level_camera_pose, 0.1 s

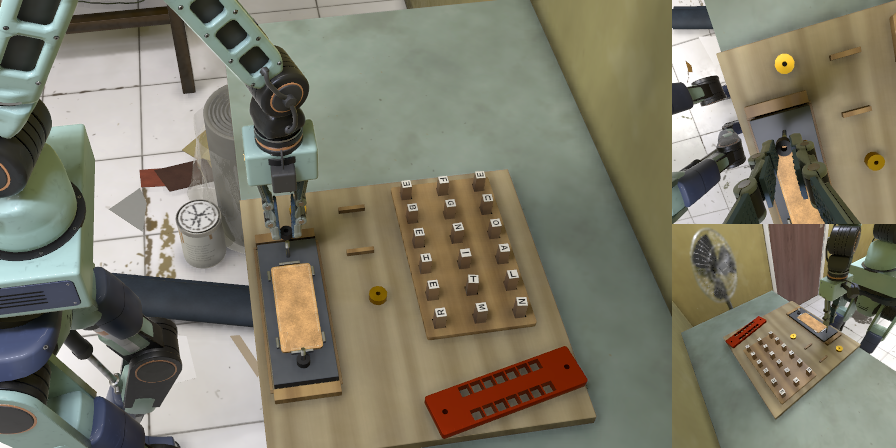R -78 1052 842, 0 100 0, 99 0 14, 17. Base. Camera 1162, 0 78 62, 100 0 0
R481763460500600500599500514017 B500500500

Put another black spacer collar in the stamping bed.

R481763460500600499599500515000
